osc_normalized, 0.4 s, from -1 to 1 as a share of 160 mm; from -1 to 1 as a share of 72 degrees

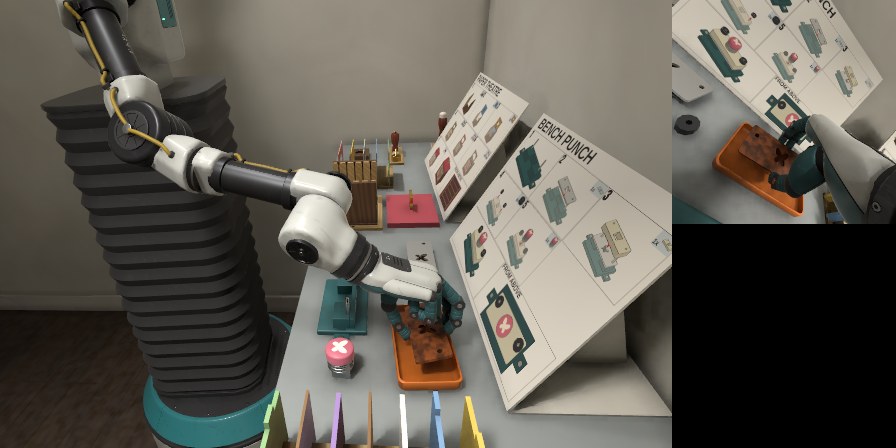R 540 -544 42, 25 -11 -96, 97 0 25, 45, tips 15 17 124, 24 77 125, 6 77 125, -10 43 56, -22 41 51. Base. Camera 439 -999 460, -3 88 -47, 100 0 -7

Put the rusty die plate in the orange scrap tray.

[0.006, 0.001, -0.067, 0.000, 0.000, 0.000, 0.34, -0.008, -0.153, 0.033, 0.007, 0.083, 0.012, -0.002, 0.076, 0.021, 0.000, 0.000, 0.000, 0.000, 0.000, 0.000, 0.000, 0.000, 0.000]
